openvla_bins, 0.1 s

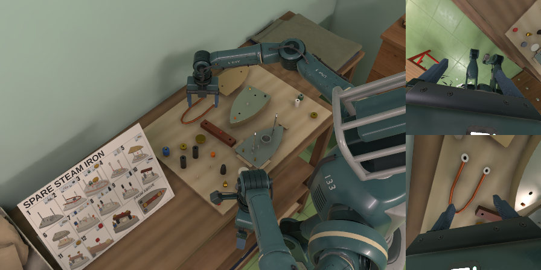R 1 -118 1711, 1 63 78, 100 3 -4, 87. L 115 237 1199, 0 61 79, 30 -76 58, 110. Base. Camera 1361, 0 -61 -79

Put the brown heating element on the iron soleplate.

124 127 131 129 147 154 202 128 128 128 128 128 128 255 128 128 128
